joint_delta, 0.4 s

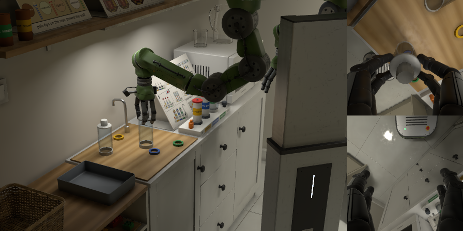R joints -13 -46 82 82 106 164 29, 366 -129 1032, 0 0 -100, 0 100 0, 126, tips 18 -74 147, 18 74 147, -18 74 147, -18 -74 147. L joints 54 -21 64 69 121 146 -107, 303 504 978, 0 0 -100, 100 10 0, 42, tips 19 29 146, 18 -29 146, -18 -30 146, -18 30 146. Torso joints 818. Base. Camera -1525 891 1749, 89 -25 -38, -27 -96 -1

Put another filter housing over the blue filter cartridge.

R500509482510494507493500 L359510527498420599787485t500488496i500519494m500519494r500480494 T503 B500500500
